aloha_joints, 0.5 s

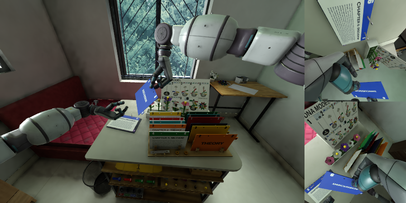R joints 139 28 -96 83 113 -96 143, 777 -6 337, -11 65 -75, -4 -76 -65, 0, tips 22 51 153, 26 67 155, 9 56 79. L joints 87 55 -64 83 -23 67 -79, 782 183 201, 12 -86 49, 21 51 83, 6, tips 22 -39 154, 24 -77 155, 9 -54 93. Torso joints 380. Base. Head 0 32. Camera 244 1 572, 85 0 -53, 0 -100 0
[1.523, 0.951, -1.117, 1.440, -0.402, 1.165, -1.375, 0.05, 0.022, -0.039, 0.154, 0.024, -0.077, 0.155, 0.009, -0.054, 0.093, 2.431, 0.483, -1.668, 1.441, 1.967, -1.671, 2.503, 0.00, 0.022, 0.051, 0.153, 0.026, 0.067, 0.155, 0.009, 0.056, 0.079, 0.380, 0.000, 0.000, 0.000, -0.002, 0.559]

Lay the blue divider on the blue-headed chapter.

[1.517, 0.881, -1.089, 1.343, -0.365, 1.290, -1.463, 0.05, 0.022, -0.039, 0.154, 0.024, -0.078, 0.155, 0.008, -0.055, 0.093, 2.396, 0.424, -1.647, 1.345, 2.037, -1.638, 2.612, 0.00, 0.024, 0.064, 0.148, 0.028, 0.052, 0.149, 0.009, 0.056, 0.079, 0.381, 0.000, 0.000, 0.000, -0.002, 0.562]
